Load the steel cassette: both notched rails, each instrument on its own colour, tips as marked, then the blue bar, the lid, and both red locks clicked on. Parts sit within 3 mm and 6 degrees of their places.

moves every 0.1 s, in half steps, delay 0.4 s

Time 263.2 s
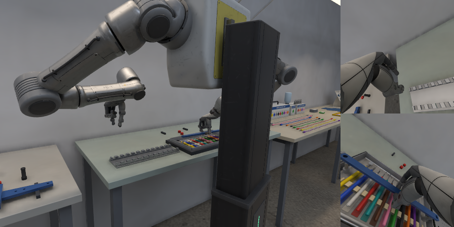C511 R552586554495600502442496582005t517537622i518566624m507549568r489546560e645494524 L436554484500600500577500436020t515474634i517424636m507453580r489457571e403513396

Rt498508497
Rt498508497
Rt498508497
Rt498508497
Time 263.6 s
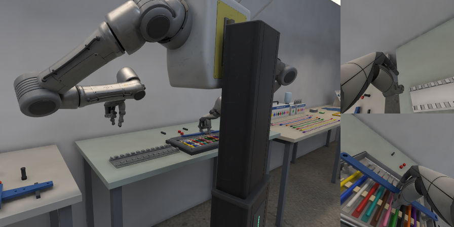C511 R552586554495600502443496582005t517536622i518566624m507549568r489546560e645494524 L436554484500600500577500436020t515474634i517424636m507453580r489457571e403513396

Rt498508497
Rt498508497
Rt498508497
R500498497t498508497
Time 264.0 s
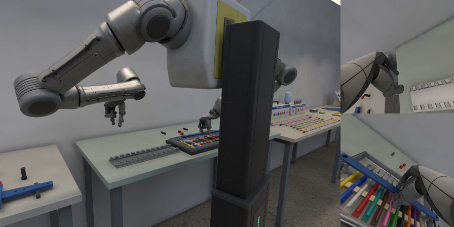C511 R552586554495600502443496582005t517537622i518566624m507549568r489546560e645494524 L436554484500600500577500436020t515474634i517424636m507453580r489457571e403513396

R500498497500502500500t498508497
R500500497t498508497
R499500496t498508497
R499502496t498508498
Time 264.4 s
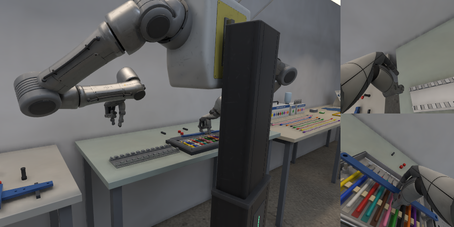C511 R552586554495600502443496582005t517537622i518566624m507549568r489546560e645494524 L436554484500600500577500436020t515474634i517424636m507453580r489457571e403513396

R500504497t498508498
R500504497t498508497
R500504497t498508497
R500504497t498508497e497504502
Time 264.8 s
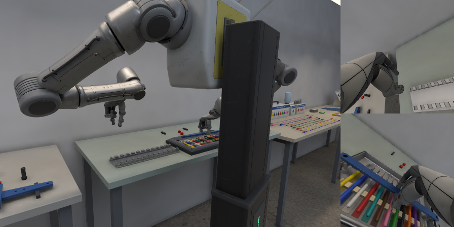C511 R552586554495600502444496582005t517537622i518566624m507549568r489546560e645495523 L436554484500600500577500436020t515474634i517424636m507453580r489457571e403513396

R500504497t498508497e497504502
R500504497t498508497e498504501
Rt498508497e497504500
R500500497t498508497
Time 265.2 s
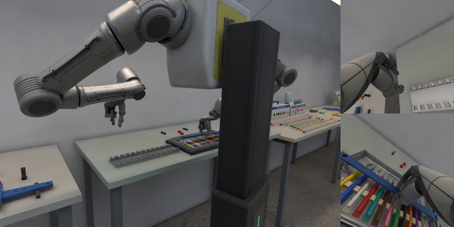C511 R552588554495600502444496582005t517536622i518566624m507549568r489546560e645496523 L436554484500600500577500436020t515474634i517424636m507453580r489457571e403513396

Rt498508497
Rt498508497
Rt498508497
Rt498508497
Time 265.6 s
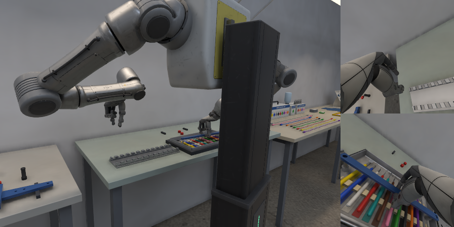C511 R552589554495600502444496582005t517537622i518566624m507549568r489546560e645497523 L436554484500600500577500436020t515474634i517424636m507453580r489457571e403513396

R500500497t498508497
R500502497t498508498
R500504497t498508498
R500506497t498508497
R500506497t498508497
R499504496t498508497
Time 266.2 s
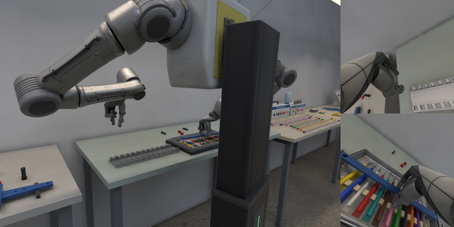C511 R552589554495600502444496582005t517537622i518566624m507549568r489546560e645497523 L436554484500600500577500436020t515474634i517424636m507453580r489457571e403513396

R500504497t497508497
R500504497t497508497
Rt497508497
Rt497508497
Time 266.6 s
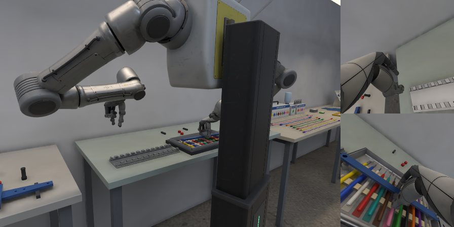C511 R552591554495600502444496582005t517536622i518566624m507549568r489546560e644498522 L436554484500600500577500436020t515474634i517424636m507453580r489457571e403513396

Rt497508497
Rt497508497
Rt497508497
R500500497502500499500t497508497i502492497
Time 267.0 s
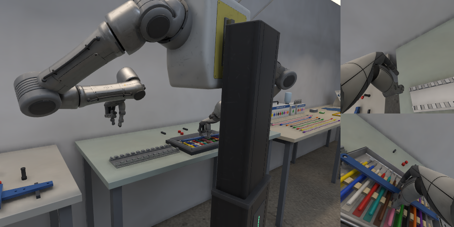C511 R552592554495600502444496582005t517537622i518566624m507549568r489546560e644499521 L436554484500600500577500436020t515474634i517424636m507453580r489457571e403513396

R500504497t497508497
R500506497503500498500t497508497
R499504498t497507498
R499504498503500498500t497507498
R500504497t497507497
Rt497508497
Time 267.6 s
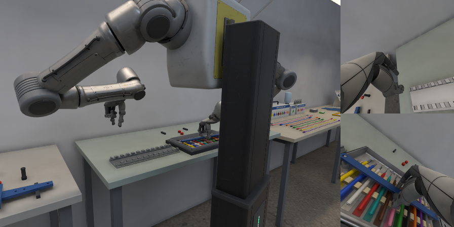C511 R552593554496600502444496582005t517537622i519566624m507549568r489546560e644500521 L436554484500600500577500436020t515474634i517424636m507453580r489457571e403513396

Rt497508497
Rt497508498
Rt497508498
Rt498505498i500495498
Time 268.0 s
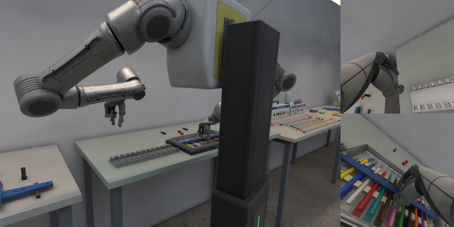C511 R551594554497600504444495582005t517536622i519566624m507549568r489546560e643502520 L436554484500600500577500436020t515474634i517424636m507453580r489457571e403513396

Rt500501500i500499500
Rt500499500i500501500
hold
Rt500499499i500501499
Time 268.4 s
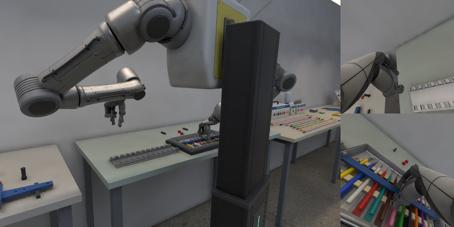C511 R552594554497600504444495582005t517536622i519566624m507549568r489546560e643502520 L436554484500600500577500436020t515474634i517424636m507453580r489457571e403513396

Rt500499499
Rt499496499i500504499
Ri500503500
Rt500498500m500499503r500499503
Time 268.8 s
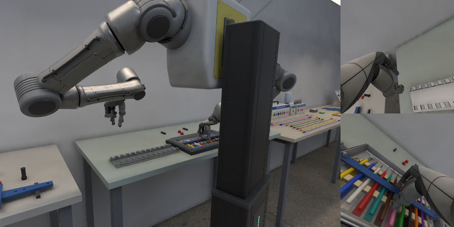C511 R552594554497600504444495582007t517535623i519567625m507549568r489546560e643502520 L436554484500600500577500436020t515474634i517424636m507453580r489457571e403513396

Ri499500500m500499506r500499506
R500494497t500500501i499500500m500500506r500499506
R500484497m500500507r500499506e501486514
R500466497m500499506r500499505
R499444498m500499505r500499504
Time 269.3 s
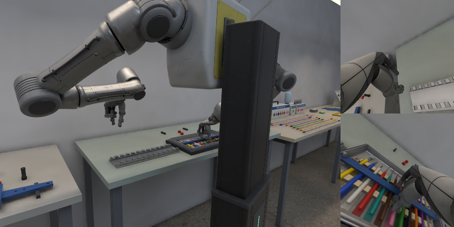C511 R552594554497600504444495582013t517531621i519571624m507549568r489546561e643502520 L436554484500600500577500436020t515474634i517424636m507453580r489457571e403513396

R500436497m500500502
R500446497m500500501 L499498496
R499466496m500500501
R499482498
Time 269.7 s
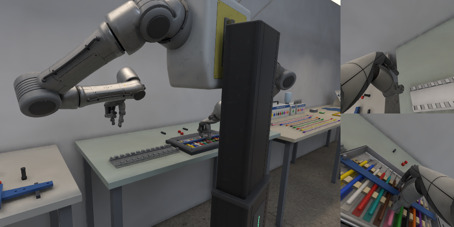C511 R552591554497600504444495582012t516531622i518571624m507547577r489544569e644499522 L436554484500600500577500436020t515474634i517424636m507453580r489457571e403513396

hold
hold
hold
Rt500499501i500501501
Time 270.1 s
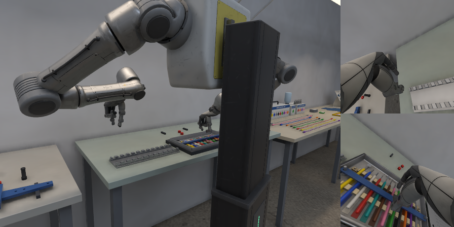C511 R551581554497600504444495582012t516531622i518571624m507547580r489544571e646492525 L436554484500600500577500436020t515474634i517424636m507453580r489457571e403513396

Rt499494505i500508507m500501508
Rt496482511i501522512m499507529
Rt494468511i504533510m498534549
Rt494468505i506529503m500559543
Ri505515499m502550523
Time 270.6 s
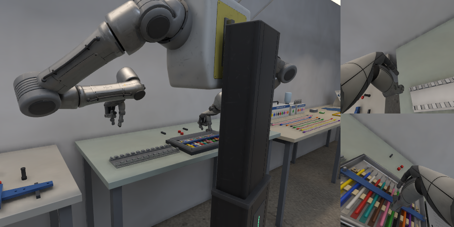C511 R551580554497600504444495582013t516530623i518572625m507547580r489544571e646491525 L436554484500600500577500436020t515474634i517424636m507453580r489457571e403513396

Rt499489498i504506499m501530504
Rm501514500
hold
hold
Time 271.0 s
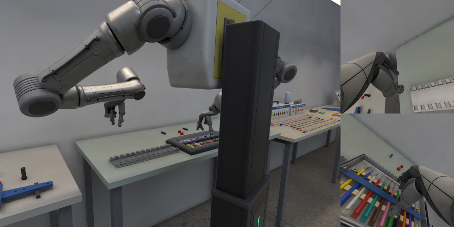C511 R551580554497600504444495582087t510497635i523609636m506591634r489544571e646491525 L436554484500600500577500436020t515474634i517424636m507453580r489457571e403513396

R510490503t501505501i500499500m500495500
R523482513t501509501i500495500m500491500e507460512
R548484531499500498500t502511501i500493500m500488500
R571492548t502511500i500494499m500489500
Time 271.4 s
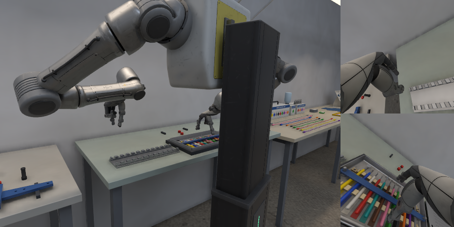C511 R551580554497600504444495582104t509490633i526611635m507612635r489544571e646491525 L436554484500600500577500436020t515474634i517424636m507453580r489457571e403513396

R585496560t502510500m500489500
R591498561500500500500t502510500i500495499m500489500
R592498562t502510500i500493499m500489500e518452481 L500498497
R591498561499500498500t502511500i500491500m500489500e515466478
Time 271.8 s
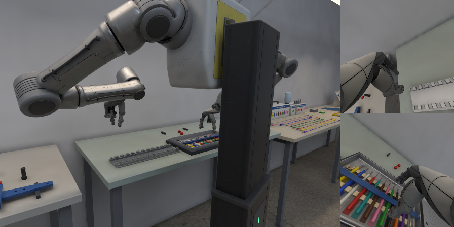C511 R558578559498600503443496582086t510500634i525603637m507602635r489544571e647484527 L436554484500600500577500436020t515474634i517424636m507453580r489457571e403513396

R590498562t502510500i500490500m500490500e513480477
R590498562t501509500i500489500e511492476
R590498562502500499500t501507500i500489500m500495500
R592498562t500502500i500489500m500496500
